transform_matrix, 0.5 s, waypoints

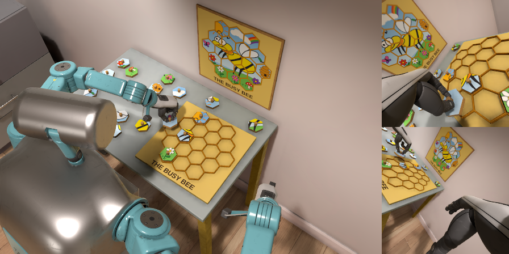R 379 -404 192, 0 0 -100, 97 26 0, 96, tips 15 -12 123, 21 106 124, 4 106 125. L 538 83 78, 0 0 -100, -93 38 0, 1, tips 15 -34 124, 17 -56 126, 6 -45 64. Base. Camera -13 -525 1104, 44 40 -80, 62 -78 -5
right matrix: -0.257 0.966 0.003 0.379 0.966 0.257 0.002 -0.404 0.001 0.003 -1.000 0.192; gripper: 0.096; thumb: 0.015 -0.012 0.123; index: 0.021 0.106 0.124; middle: 0.004 0.106 0.125
left matrix: -0.377 -0.926 -0.001 0.538 -0.926 0.377 0.002 0.083 -0.001 0.002 -1.000 0.078; gripper: 0.001; thumb: 0.015 -0.034 0.124; index: 0.017 -0.056 0.126; middle: 0.006 -0.045 0.064
base: 0.000 0.000 0.000

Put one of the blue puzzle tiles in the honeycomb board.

right matrix: -0.257 0.966 0.003 0.379 0.966 0.257 0.002 -0.404 0.002 0.003 -1.000 0.192
left matrix: -0.129 -0.992 0.001 0.537 -0.992 0.129 0.000 0.073 0.000 -0.001 -1.000 0.071; gripper: 0.000; thumb: 0.016 -0.043 0.121; index: 0.018 -0.045 0.122
